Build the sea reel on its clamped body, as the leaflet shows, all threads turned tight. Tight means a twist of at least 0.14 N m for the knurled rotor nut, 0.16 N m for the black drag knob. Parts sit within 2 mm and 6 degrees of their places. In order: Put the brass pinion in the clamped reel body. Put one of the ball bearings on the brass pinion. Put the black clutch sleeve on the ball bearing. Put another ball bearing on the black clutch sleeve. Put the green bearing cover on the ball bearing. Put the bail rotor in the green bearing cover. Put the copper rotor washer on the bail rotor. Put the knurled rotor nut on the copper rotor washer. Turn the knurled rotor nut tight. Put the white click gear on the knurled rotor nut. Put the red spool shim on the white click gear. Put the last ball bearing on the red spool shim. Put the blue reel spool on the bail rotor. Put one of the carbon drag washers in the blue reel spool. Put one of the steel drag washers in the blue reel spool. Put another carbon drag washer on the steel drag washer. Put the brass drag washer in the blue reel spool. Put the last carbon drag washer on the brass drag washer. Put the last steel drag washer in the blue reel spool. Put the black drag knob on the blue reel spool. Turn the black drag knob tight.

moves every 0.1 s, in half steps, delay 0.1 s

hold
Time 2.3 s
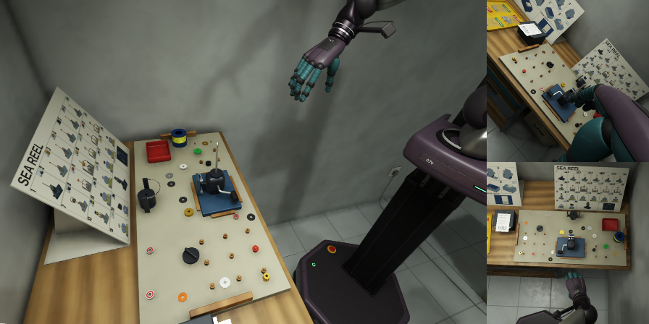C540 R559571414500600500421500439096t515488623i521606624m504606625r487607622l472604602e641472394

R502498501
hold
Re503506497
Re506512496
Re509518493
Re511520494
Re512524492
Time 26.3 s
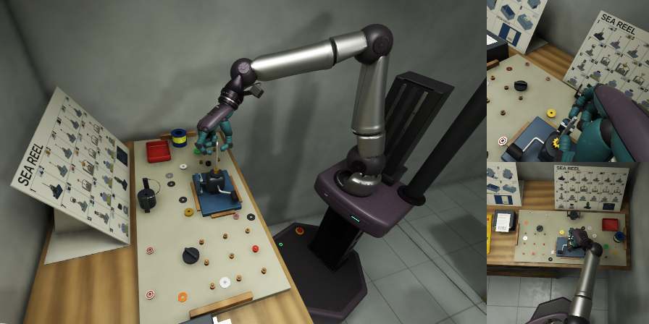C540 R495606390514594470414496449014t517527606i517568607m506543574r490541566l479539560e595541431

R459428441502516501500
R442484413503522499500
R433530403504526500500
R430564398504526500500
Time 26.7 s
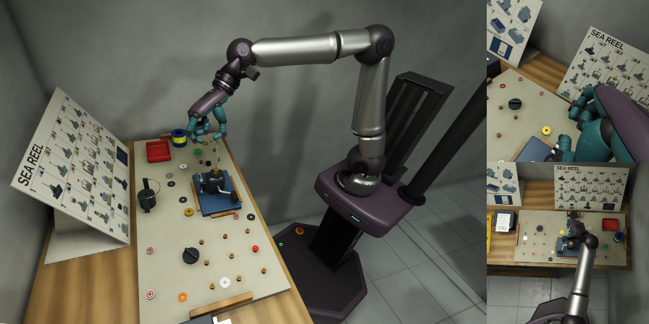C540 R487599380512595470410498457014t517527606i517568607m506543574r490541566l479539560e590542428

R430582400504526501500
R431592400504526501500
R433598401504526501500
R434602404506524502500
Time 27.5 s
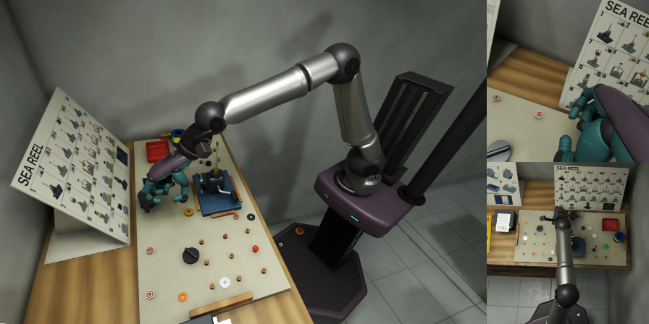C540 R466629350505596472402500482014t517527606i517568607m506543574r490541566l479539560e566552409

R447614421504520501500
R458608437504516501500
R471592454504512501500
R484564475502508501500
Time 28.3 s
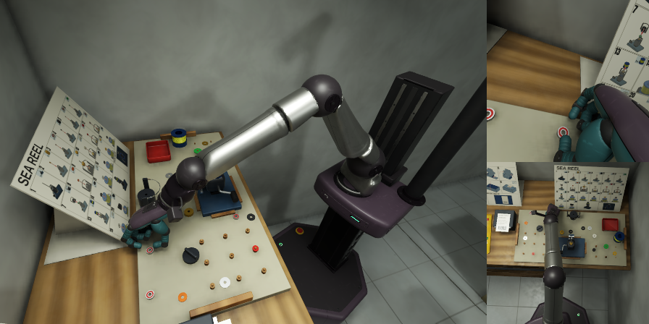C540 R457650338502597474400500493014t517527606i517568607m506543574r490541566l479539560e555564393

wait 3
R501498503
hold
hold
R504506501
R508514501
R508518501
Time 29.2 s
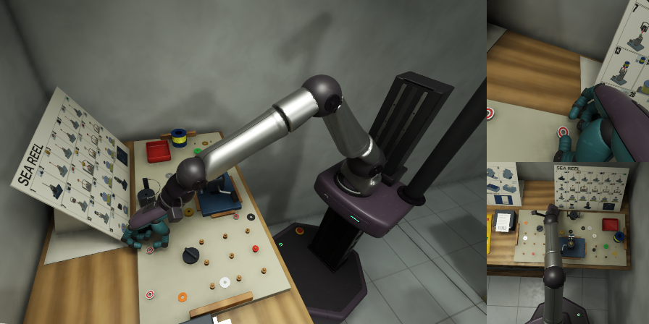C540 R457650338502597474400500493014t517527606i517568607m506543574r490541566l479539560e555564393

R506516502t501505500i501495500
R504512501
hold
Ri500495500
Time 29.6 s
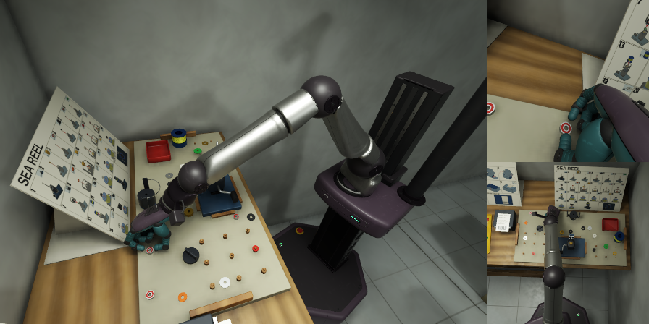C540 R458653338502597474400500493009t518530606i518564608m506543574r490541566l479539560e555564392

hold
Rt500501500i500495500
Rt500499500i500499500
Rt500501499i500498499m500500499r500500498l500501499
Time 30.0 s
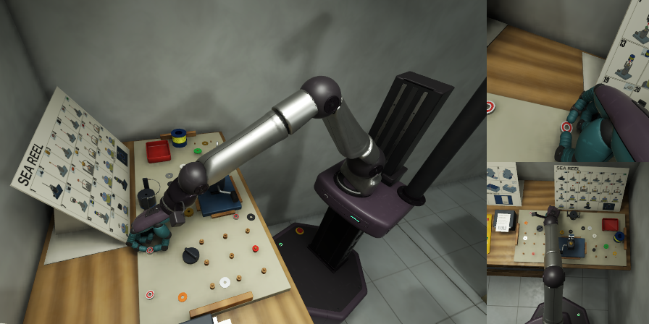C540 R458653338502597474400500493005t518532606i518560608m506543574r490541566l479539560e555564392

Rm500500497r500500497l501500497
Rt500503499i501497499
Rm500500497r500500497l501500497
Rm500500497r500500497
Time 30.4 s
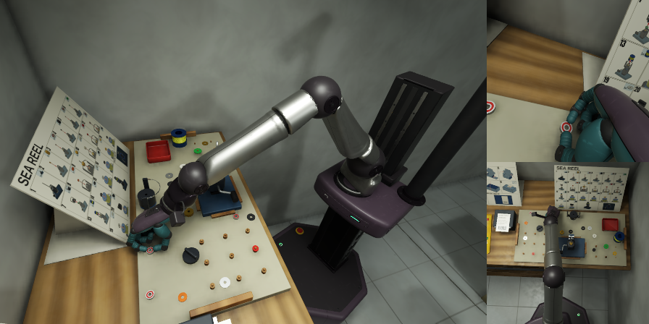C540 R458653338502597474400500493005t518532606i518560608m507543571r490540563l479539557e555564392

R499496502m500500497l500501498
R501488503r500501498
R505470508
R513448516
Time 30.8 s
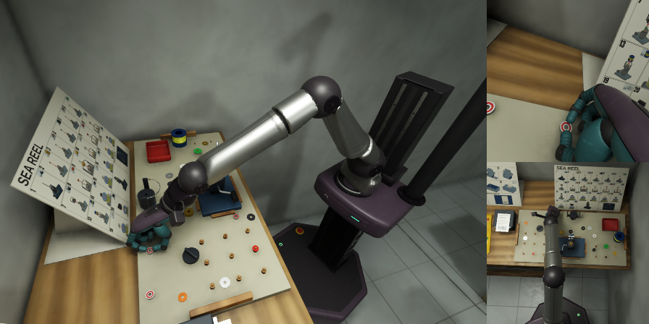C540 R458652338502597474400500493004t518533606i519560608m507543568r490541561l479540555e556564392

R525424535
R537408553500498500500
R546398569
R556398577e569438570
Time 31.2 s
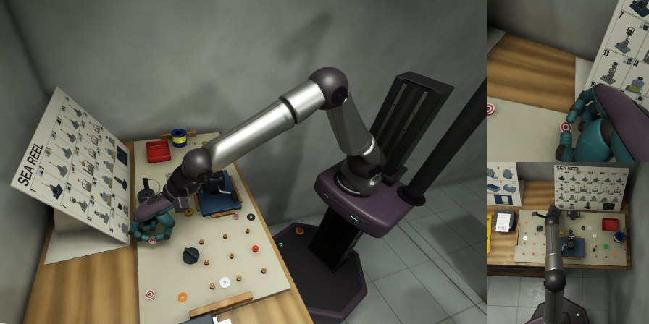C540 R461641343502597474400500493004t518533606i519560608m507543568r490541560l479540555e563556399

R560402583500498500500
R563404587500496500500
R562406589
R563408591
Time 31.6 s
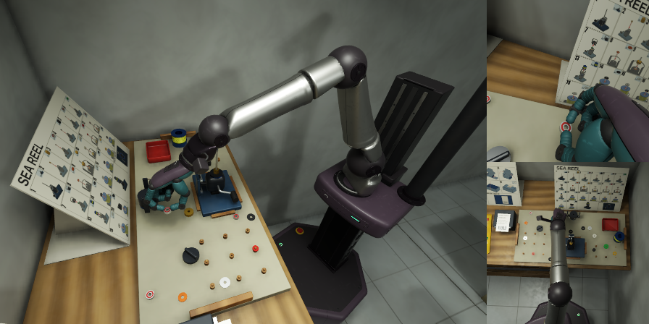C540 R470626356502597474400499492004t518533606i519560608m507543568r490541560l479540555e575547409

R565410592501496498500
R565412592
R567414593
R568416595500496500500
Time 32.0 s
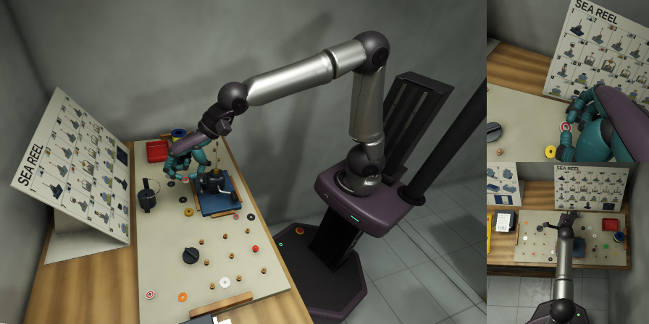C540 R480613370502597474400500490004t518533606i519560608m507543568r490541560l479540555e589541416

R569422598
R567432597
R558458583
R546484563501498498500
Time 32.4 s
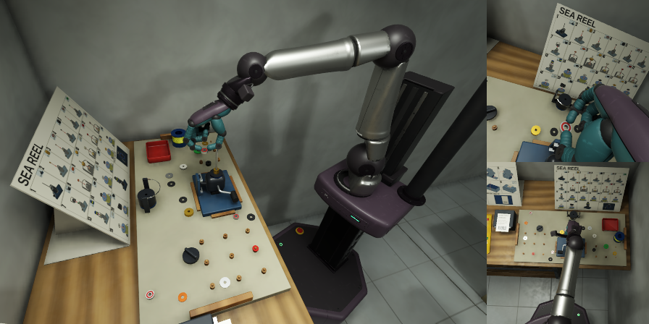C540 R490601385502597474401499489004t518533606i519560608m507543568r490541560l479540555e604538416

R530500539
hold
R506502511
hold
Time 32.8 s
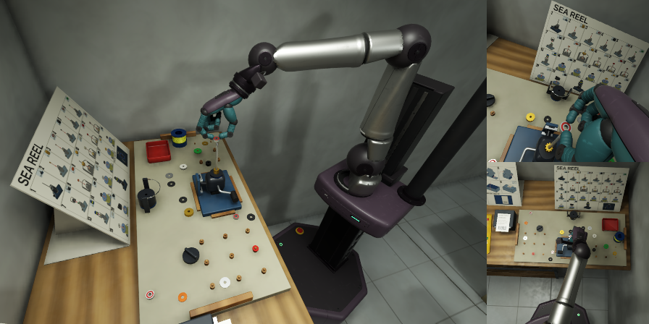C540 R494600391503597474401500488004t518533606i519560608m507543568r490541560l479540555e607537415

hold
hold
R502500501
R502502501
R502504501
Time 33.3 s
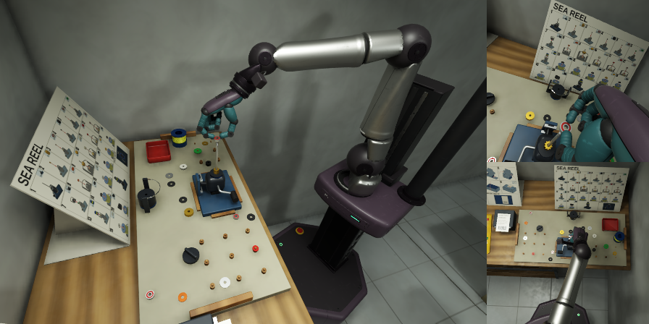C540 R495601391503597475401500488004t518533606i519560608m507543568r490541560l479540555e607537415

R502506501
R502508501
R502510501
hold
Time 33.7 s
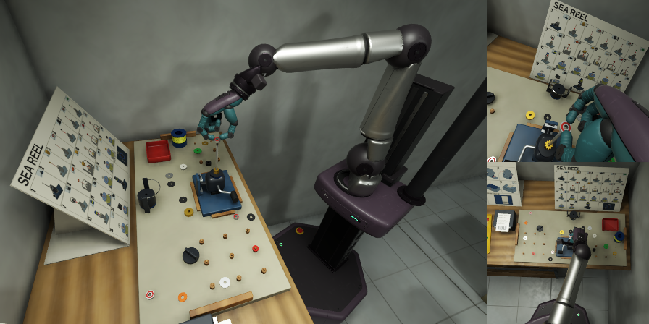C540 R495602391503597475401500488004t518533606i519560608m507543568r490541560l479540555e607537415

hold
hold
R501500503t501501500m500501499
hold
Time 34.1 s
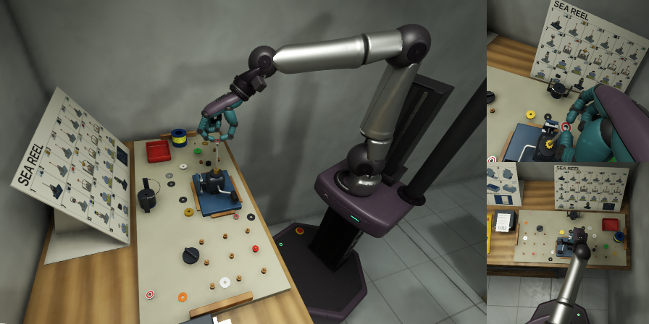C540 R495602391503597474401500488004t518533606i519560608m507543568r490541560l479540555e607537415

hold
R502518501
R502538501t500503498i500496498
R502562501
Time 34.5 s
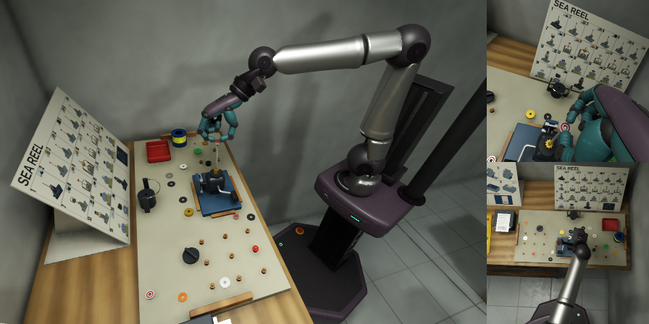C540 R495604391503597474401500488005t519532607i519559608m507544567r490541560l479540555e607537415

R502580501
R499588502
R500592500
R502582501
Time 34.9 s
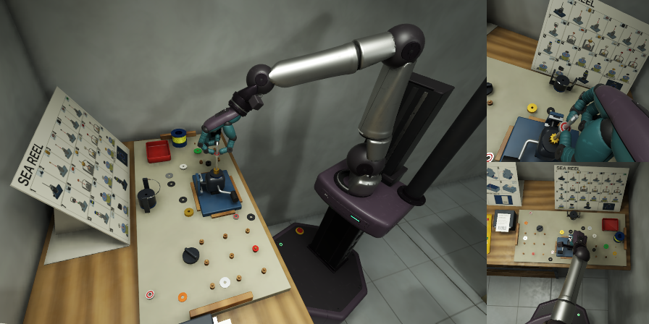C540 R495615391503597474401500488005t518532607i518559608m507544567r490541560l479540555e604538416

R502570501t500502499i500497499
R502546501t500501500i500499500
Rt500499500i500501500
Rt500496501i500504500
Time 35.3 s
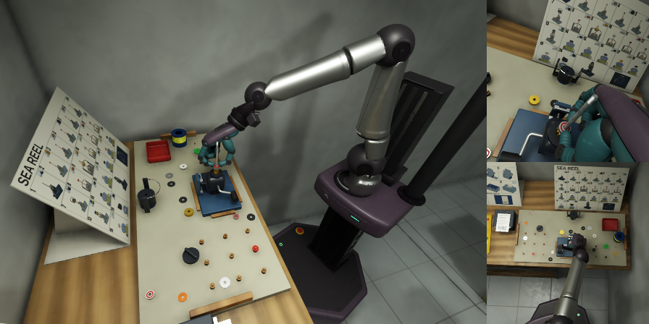C540 R495626391503597474401500488005t518532607i518559608m507544567r490541560l479540555e600538418

Rt500494501i499506500
Rt499496500i499506500m500499503r500500502l500500502
Rm500499505l500499503
Rm500500505l500499504
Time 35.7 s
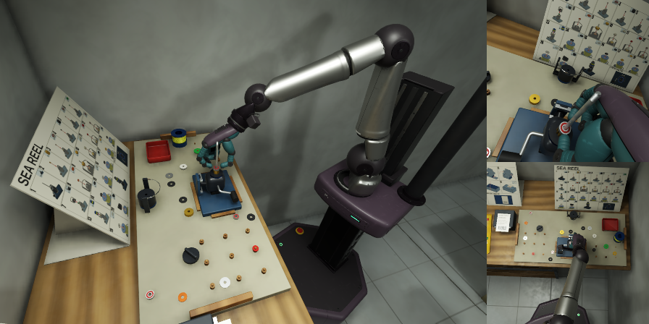C540 R495626391503597474401500488013t518527607i517565608m507544569r490541561l479540556e599539418

Rm500500504r500500502
hold
Rr500500502
Rm500500501r500500502
hold
Rr500499501l500500501
Rr500499501
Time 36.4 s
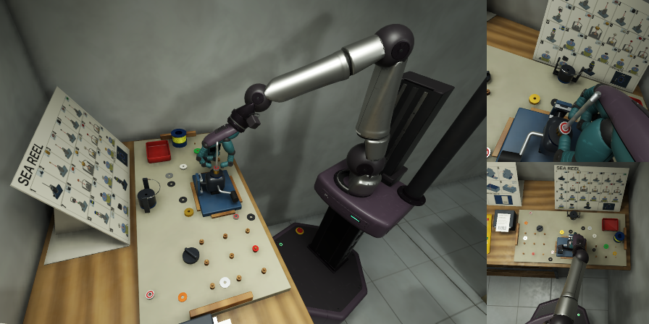C540 R495626391503597474401500488013t517527607i517566608m507543574r490540566l478539560e599539418

R501496503t500498499i500503499
R500484504499496502500
R498470510500490500500
R495472524500478500500
R491482535500466500500
R487498544500456500500
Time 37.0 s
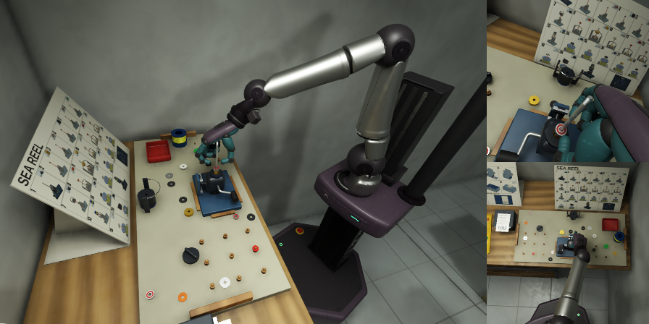C540 R494623393505597475402500482016t518525606i517569607m507543574r490540566l478539560e598539420

R485510550499452502500e449520560
R484518552499450502500
R485524554497450501500
R486528553498450499500
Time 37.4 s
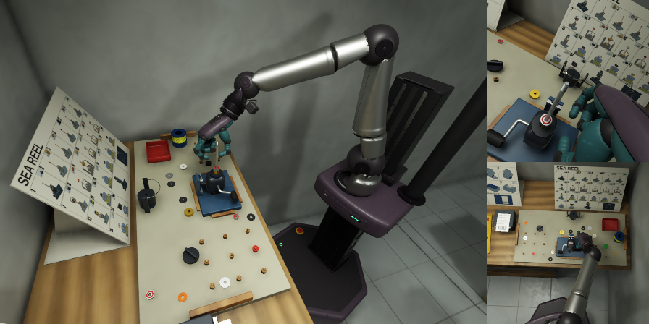C540 R492625401511597477409500458016t518525606i517569607m507543574r490540566l478539560e590542429

R486530553500450500500
R484532552500448500500
R484534552500448500500
R484538552500450500500
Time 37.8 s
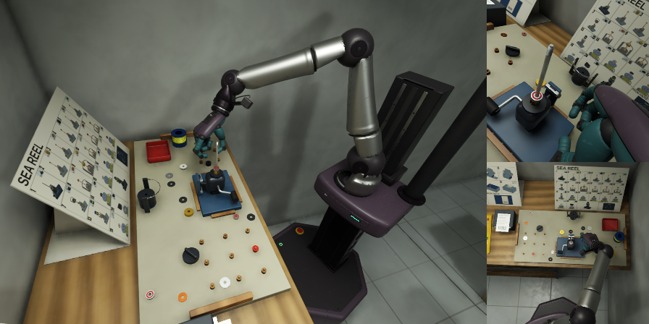C540 R490629409517597481424500435016t518525606i517569607m507543574r490540566l478539560e580549439

R486540553500450500500
R487542551500450500500
R487546551500450500500
R487552549500450500500
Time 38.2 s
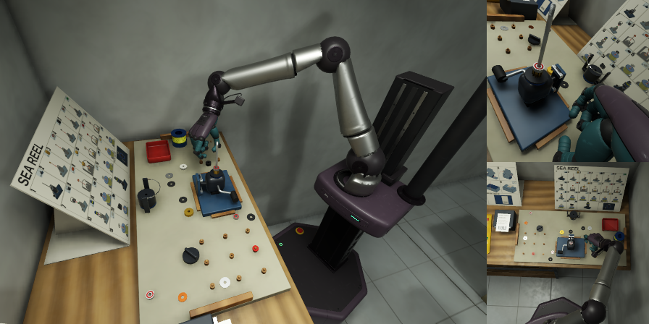C540 R487635416521597485441500419016t518525606i517569607m507543574r490540566l478539560e573555445

R488560547500450500500
R489566539500458500500
R493564529500468500500
R497548518
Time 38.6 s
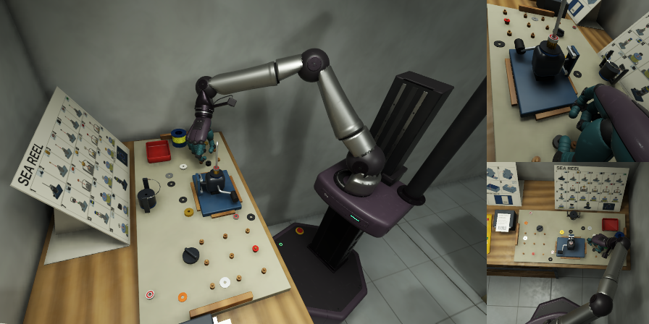C540 R485643423524597491464500407016t518525606i517569607m507543574r490540566l478539560e563566450

hold
hold
hold
hold
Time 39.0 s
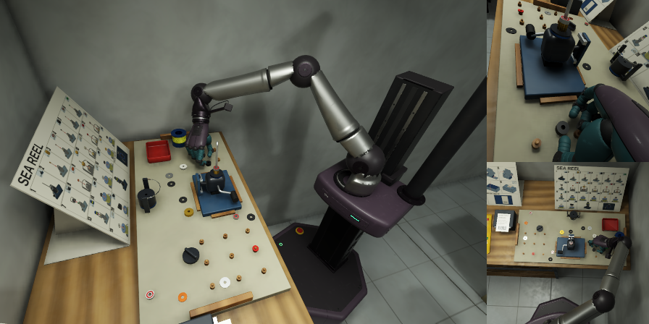C540 R485650426525597492472500404016t518525606i517569607m507543574r490540566l478539560e559571452

hold
R503508497
R505516493
R507520494
R504518495t500504500i500496500
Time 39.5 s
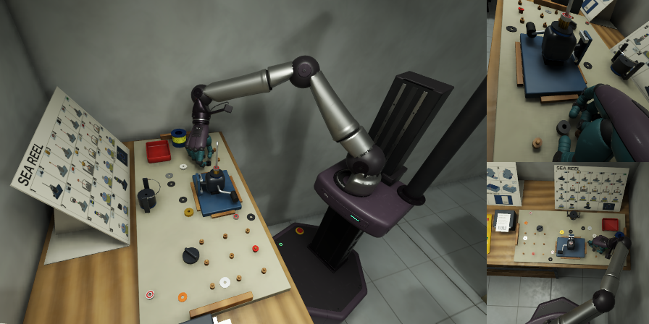C540 R485651425525597492472500404016t518525606i517569607m507543574r490540566l478539560e559571452

R503514497
Ri500496500
Rt500502500i501495500
hold
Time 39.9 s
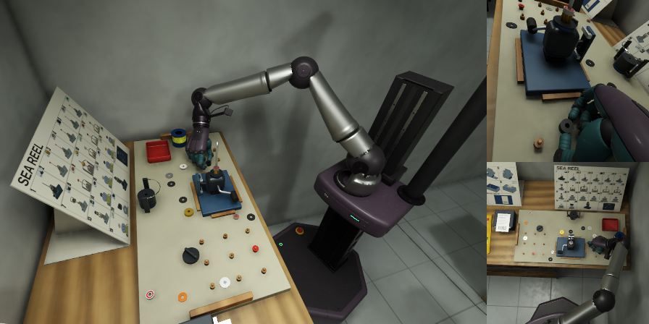C540 R485653425525597492472500404010t518529606i518565607m507543574r490540566l478539560e558572452

Rt500502500i501495500
Rt500503500i500495500
Rt500502500i499500500
Rt500500499i500499499m500500499r500500499l501500499
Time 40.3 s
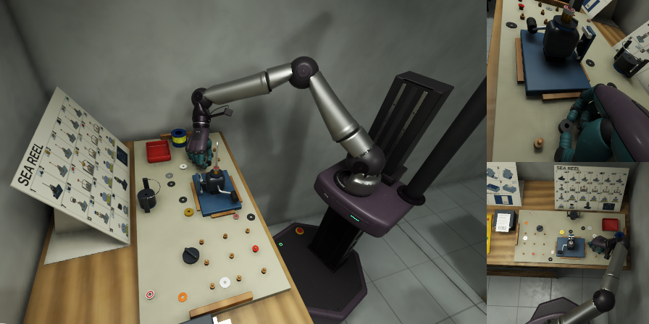C540 R485653425525597492472500404007t518531606i518561608m507543574r490540566l478539560e558572452

Rt500502499i500497498m500500497r500500497l501500497
Rt500501499i501497498
Ri500497500m500500497r500500497
Rm500500497r500500497l500501498
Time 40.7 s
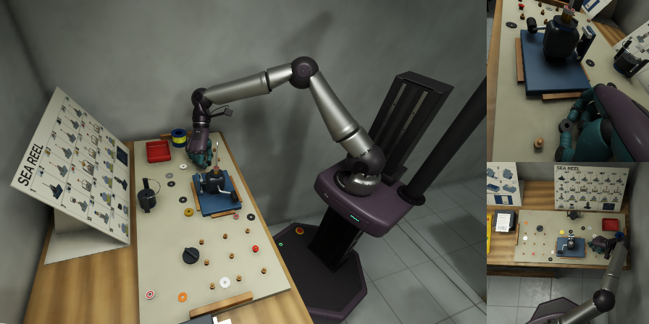C540 R485653425525597492472500404006t518531606i518561607m507544571r491540563l479539557e558572452

R504498500m500500497
Rr499501498l500501498
hold
hold
R503494499
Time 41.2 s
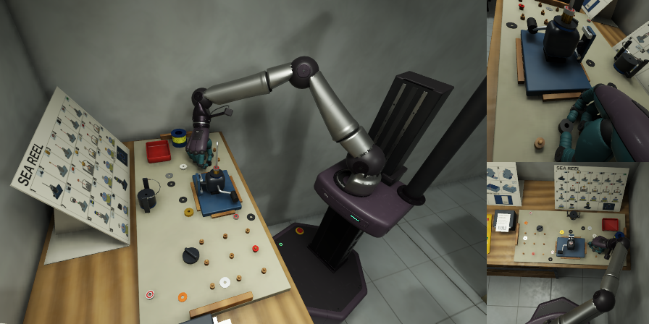C540 R485653425525597492472500404006t518531606i518561608m507544568r490541560l479540555e558572452

R503486497
R504462495500502500500
R504436489500506500500
R509404476500514500500
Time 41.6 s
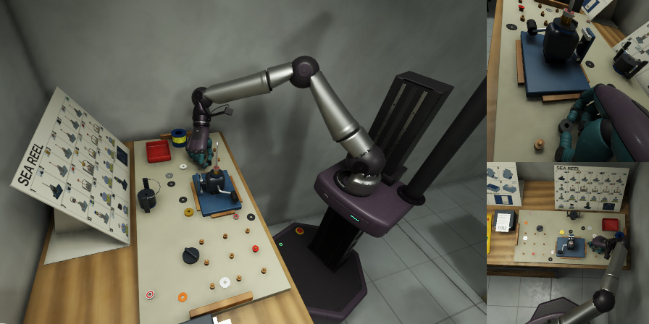C540 R485652425525597492472500404006t518531606i518561608m507544568r490541560l479540555e559571452

R513380460500524500500
R520366443500536500500
R522364433500544500500
R525366424500548500500
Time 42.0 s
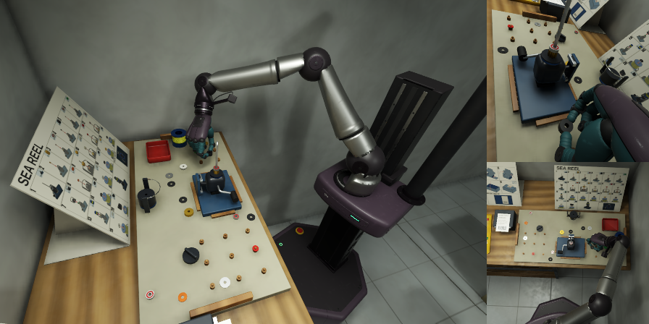C540 R487633418523597489459500409006t518531606i518561608m507544568r490541560l479540555e569558446

R527372420500550500500
R527378418500552500500
R528384417500554500500
R527394418498554499500
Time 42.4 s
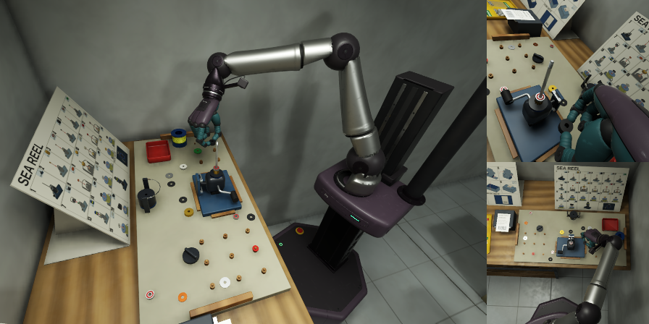C540 R490616408520597485439500421006t518531606i518561608m507544568r490541560l479540555e580549438

R527408420497552501500
R522440431497544501500t500501500i501497498
R518474447499534502500
R512496468500522500500
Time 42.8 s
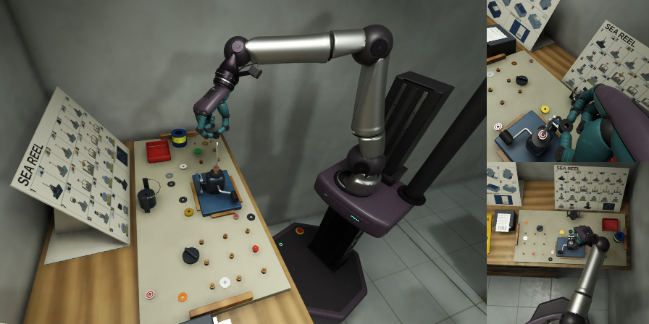C540 R494601394515597479418500442006t518531606i518560608m507544568r490541560l479540555e595540425

R507502483
hold
hold
hold
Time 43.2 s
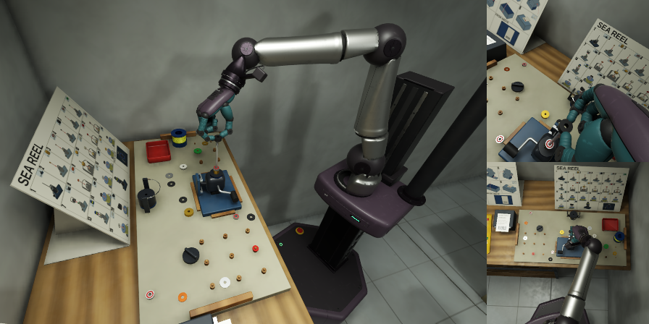C540 R495601391513597478414500448006t518531607i518560608m507544568r490541560l479540555e597539423

hold
R501500503
R500502504
R500506504
R501508503
R502508501
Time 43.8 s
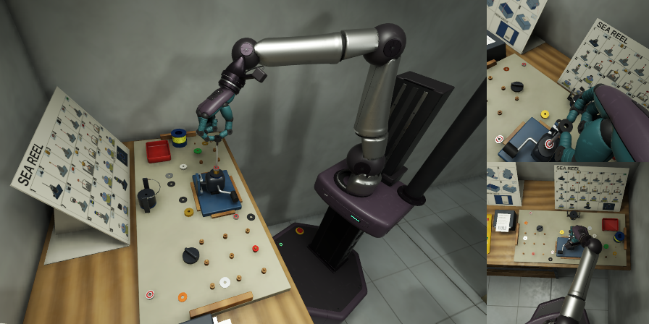C540 R495601391513597478414500448006t518531607i518560608m507544568r490541560l479540555e597539423

R502508501
R502506501
hold
hold
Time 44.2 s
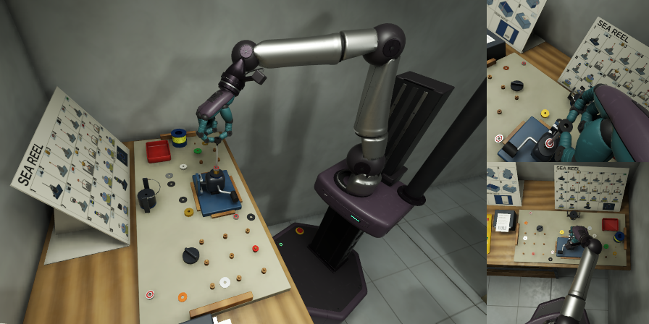C540 R494603391513597478414500448006t518531607i518560608m507544568r490541560l479540555e597539423

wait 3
R502500501
hold
hold
R502516501
R502534501
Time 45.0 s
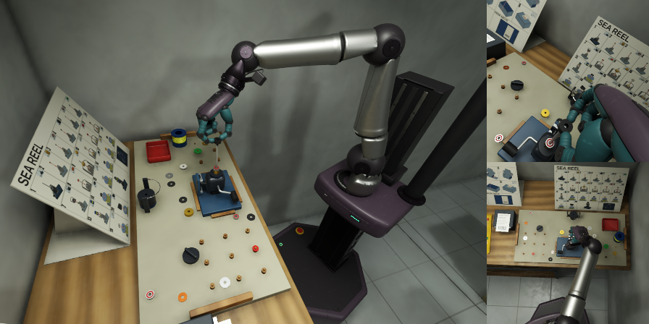C540 R494603391513597478414500448006t518531607i518560608m507544568r490541560l479540555e596539423

R502558501
R499574502
R501586503
R502588501
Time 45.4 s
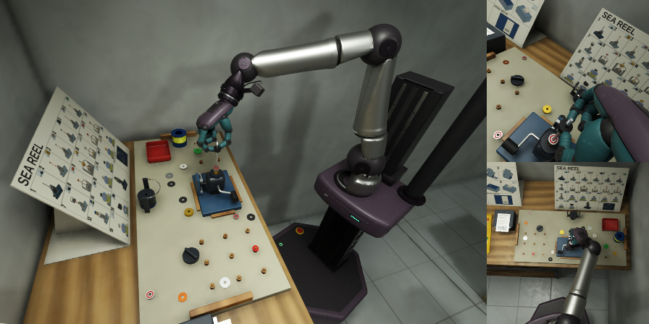C540 R494614392514597478414500448006t518531607i518560608m507544568r490541560l479540555e594540425

R502578501
R502564501i500498499
R502540501i500499500
R502522501t500499500i500501500
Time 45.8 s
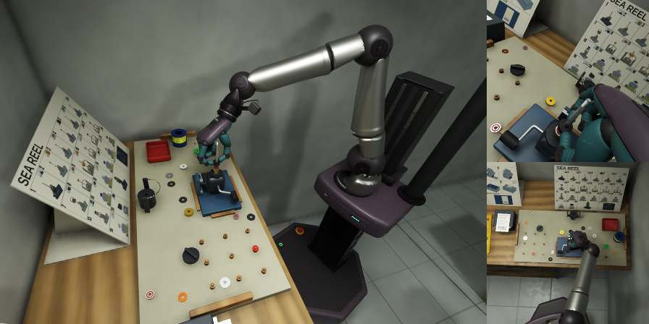C540 R494624392514597478414500448006t518531607i518561608m507544568r490541560l479540555e590542427

Rt500496502i500503500
Rt500494502i500505500
Rt499494500i499507500m500500503r500500502l500500502
Rt499498499i499505500m500500504l500499503
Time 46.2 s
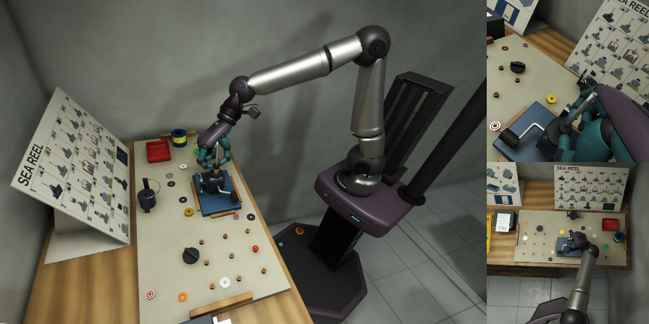C540 R494626392513597478414500448014t518526608i518566608m507543569r490541561l478540555e590542427

Rm500500505l500499504
Rt500501499r500500502
Rr500500502
Rr500500502l501500501
Rr500500502
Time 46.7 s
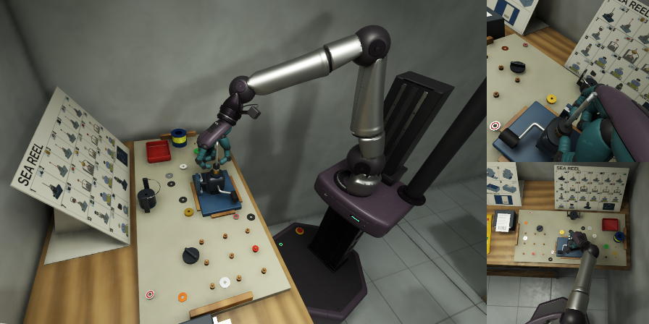C540 R494626392513597478414500448016t517526606i517568608m507543574r490541565l479539559e590542427

Rm500500501
hold
Rr500500501
R502494501
R502472501
R502442501t500501500i500499499
R503404499
